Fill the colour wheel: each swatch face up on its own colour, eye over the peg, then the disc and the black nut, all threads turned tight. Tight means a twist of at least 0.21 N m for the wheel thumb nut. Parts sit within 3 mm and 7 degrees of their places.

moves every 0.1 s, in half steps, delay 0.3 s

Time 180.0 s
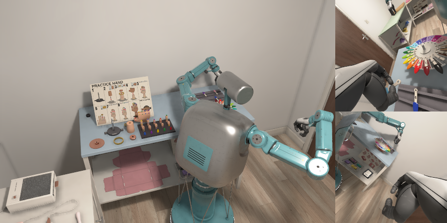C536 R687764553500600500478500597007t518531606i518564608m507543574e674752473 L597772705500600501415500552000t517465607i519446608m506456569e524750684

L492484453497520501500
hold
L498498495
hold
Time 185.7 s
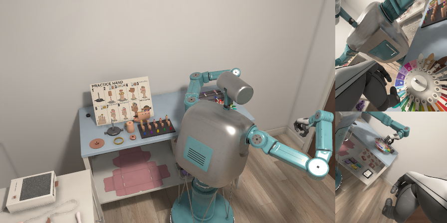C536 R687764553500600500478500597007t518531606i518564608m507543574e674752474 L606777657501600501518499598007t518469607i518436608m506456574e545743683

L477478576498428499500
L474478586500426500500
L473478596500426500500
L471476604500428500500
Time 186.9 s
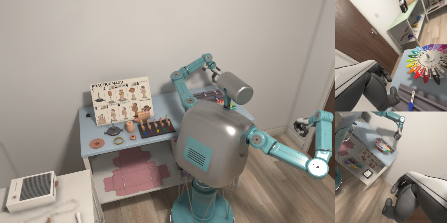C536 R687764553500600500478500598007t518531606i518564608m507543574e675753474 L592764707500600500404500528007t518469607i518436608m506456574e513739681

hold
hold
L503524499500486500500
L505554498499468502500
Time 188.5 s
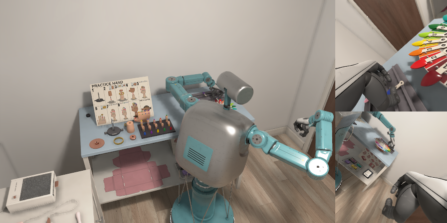C536 R687764553500600500478500597007t518531606i518564608m507543574e674752474 L593798708500600500406500466007t518469607i518436608m506456574e502748678

hold
L500510500500498500500
L502520501500494500500
L501522498
L501518498
hold
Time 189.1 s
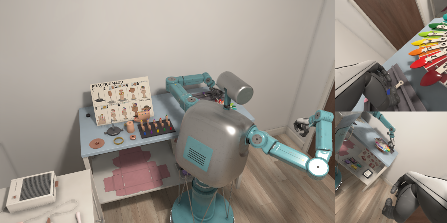C536 R687764553500600500478500597007t518531606i518564608m507543574e674752474 L593799708500600500406500465007t518469607i518436608m506456574e502748678

hold
hold
Lt500495500i501505500
hold
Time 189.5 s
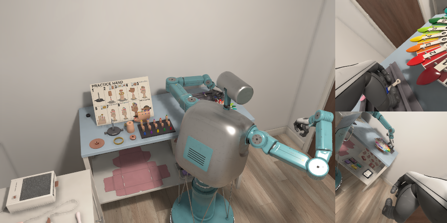C536 R687764553500600500478500597007t518531606i518564608m507543574e674752474 L593802708500600500407500463007t518469607i518436608m506456574e502749678

hold
Li500505500
Li500505500
Lt500499500i500505500
Lt500498500i501505500
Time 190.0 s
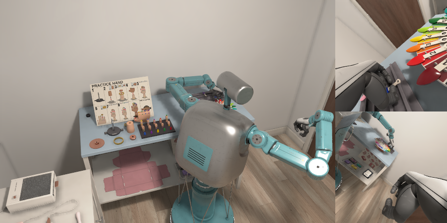C536 R687764553500600500478500597007t518531606i518564608m507543574e674752474 L593802708500600500407500463001t518464607i519441608m506456574e502749678

Lt500501499i500501499
Lt500499498i500502498m500500498
Li500501498m500500497
L500492500t500497499i500502500m500500497
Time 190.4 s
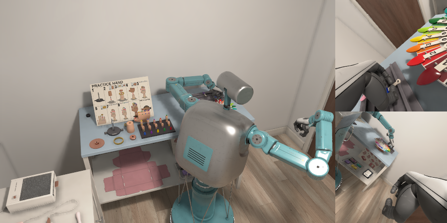C536 R687764553500600500478500597007t518531606i518564608m507543574e674752474 L593802708500600500407500463000t518464607i519446609m506456574e502749678

L500478500m500500497
L505456498500490500500i500503499m500500497
L512434495500472500500
L529420488499452502500
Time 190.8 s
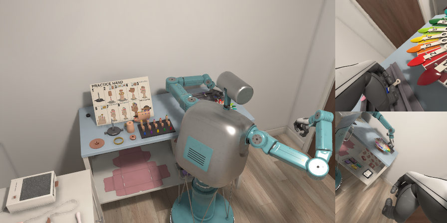C536 R687764553500600500478500597007t518531606i518564608m507543574e674752474 L593801708500600500407500463000t518464606i519446608m506456571e502749678

L548418480499436502500e562460520
L570422473500430500500
L583426469503432499500
L592430464503436499500
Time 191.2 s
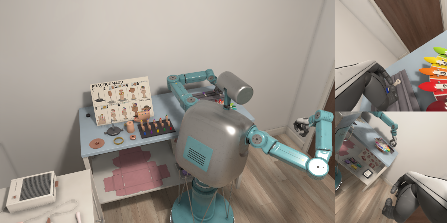C536 R687764553500600500478500597007t518531606i518564608m507543574e674752474 L597787706499600499419499441000t517465607i519446608m506456569e505746679

L595434463500442500500
L584446467500454500500e624452485
L563462474502470501500e589462480
L537478485502482501500
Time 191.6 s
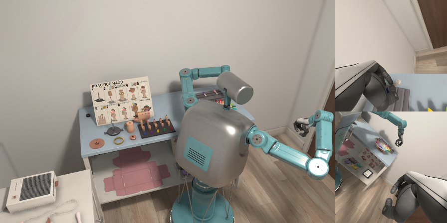C536 R687764553500600500478500597007t518531606i518564608m507543574e674752474 L615771699500600500456500410000t517465607i519446608m506456569e528736683

L514492494
hold
hold
L500500500
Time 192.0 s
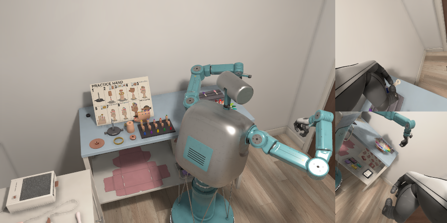C536 R687764553500600500478500597007t518531606i518564608m507543574e674752473 L627764695499600500476500403000t517465607i519446608m506456569e548728680

B500499502
B501495506
B502490513
B502484520
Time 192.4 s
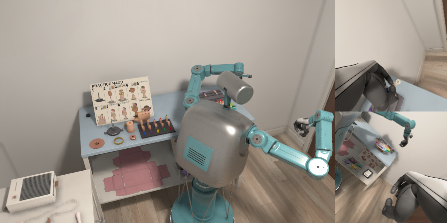C536 R687764553500600500478500597007t518531606i518564608m507543574e674752473 L627764695499600500475500403000t517465607i519446608m506456569e549728680

B503479526
B504474532
B505470539
B506466545
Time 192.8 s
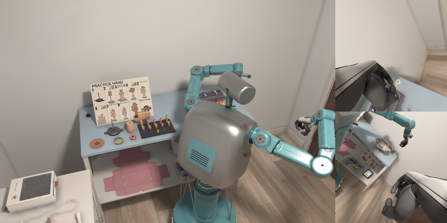C536 R691764557500600500473500596007t518531606i518564608m507543574e680752476 L624764695500600500480500402000t517465607i519446608m506456569e547728677

B507461550
B507457556
B508453561
B509450565
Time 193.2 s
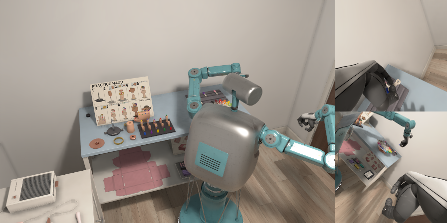C536 R700764566500600500461500592007t518531606i518564608m507543574e698752484 L616764695500600500492500400000t517465607i519446608m506456569e543728668

B510447569
B511444572
B512442575
B512440578
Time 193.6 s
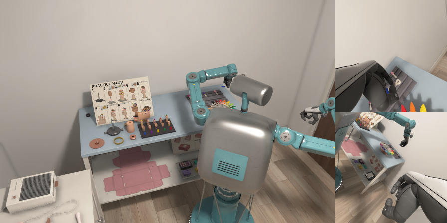C536 R711764582500600500444500583007t518531606i518564608m507543574e724752500 L605764693500600500512500401000t517465607i519446608m506456569e537728653

B512438581
B513437582
B513436583
B513436583
